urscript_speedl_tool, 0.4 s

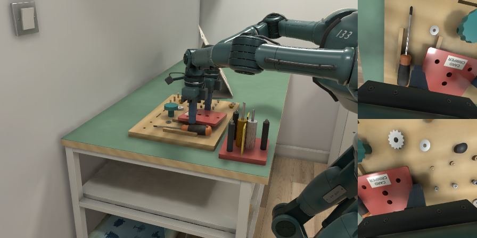R 117 473 1238, -4 99 -13, 38 14 91, 0. L 52 456 1084, -2 100 -5, 37 6 93, 0. Base. Camera 1310, 1 39 92, 100 -1 0

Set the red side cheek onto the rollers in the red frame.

speedl(in_tool([0.000, -0.020, -0.132, -0.23, 0.01, 0.00]), a=5) # right
rq_move(255) # right
speedl(in_tool([0.000, -0.003, -0.102, -0.22, 0.01, -0.01]), a=5) # left
rq_move(254) # left
set_base([0.000, 0.000, 0.000])
